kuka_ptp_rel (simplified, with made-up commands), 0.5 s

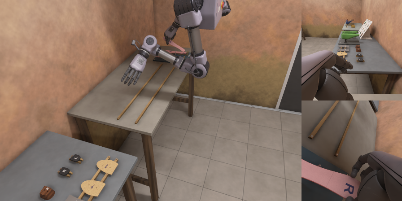R joints -33 53 132 41 -51 -46, 349 -367 953, 34 -32 -88, 36 91 -19, 23, tips 14 21 108, 23 73 109, 5 44 68, -11 41 60, -27 39 55. L joints -18 -3 133 -51 -88 105, 328 399 1053, 58 21 -79, 27 -96 -5, 96, tips 15 12 123, 26 -105 124, 5 -106 125, -16 -106 122, -40 -102 103. Torso joints 639. Base. Camera -257 1285 1628, 37 -72 -58, -91 -40 -9

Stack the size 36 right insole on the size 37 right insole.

R: PTP_REL {A1 20.13, A2 -3.52, A3 -25.16, A4 34.47, A5 -19.96, A6 -27.93}
R: GRIP(7.8)
L: PTP_REL {A1 -0.02, A2 -0.12, A3 -0.01, A4 -0.07, A5 0.07, A6 -0.03}
